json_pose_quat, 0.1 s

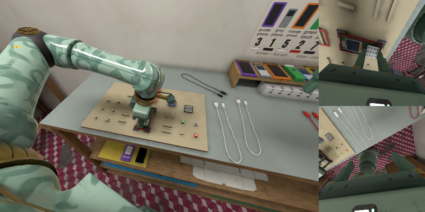R 470 -189 297, 0 0 -100, 0 -100 0, 110. L 396 232 47, -4 16 -99, -96 -29 -1, 33. Base. Head 28 47. Camera 172 38 438, 60 32 -73, 47 -88 0
{"right": {"position": [0.470, -0.189, 0.297], "rotation": [0.000, -1.000, 0.000, 0.001], "gripper": 0.110}, "left": {"position": [0.396, 0.232, 0.047], "rotation": [0.055, -0.800, 0.594, 0.063], "gripper": 0.033}, "base": [0.000, 0.000, 0.000], "head": [0.489, 0.819]}

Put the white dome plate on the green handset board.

{"right": {"position": [0.471, -0.190, 0.297]}, "left": {"position": [0.393, 0.235, 0.039], "rotation": [0.053, -0.801, 0.593, 0.068], "gripper": 0.031}, "head": [0.488, 0.818]}
